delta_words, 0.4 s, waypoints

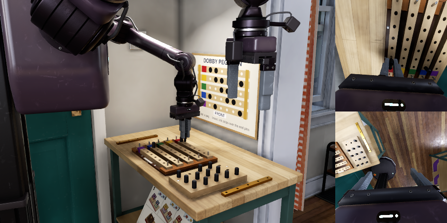R 160 121 608, 0 100 0, 29 0 -96, 110. L 64 371 1138, 0 100 0, -85 0 -52, 12. Base. Camera 1252, 0 24 97, 100 1 0

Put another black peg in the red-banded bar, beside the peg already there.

R right 0 tipaway 0 L right 1 near 2 tipaway 0 close 5 B500500500
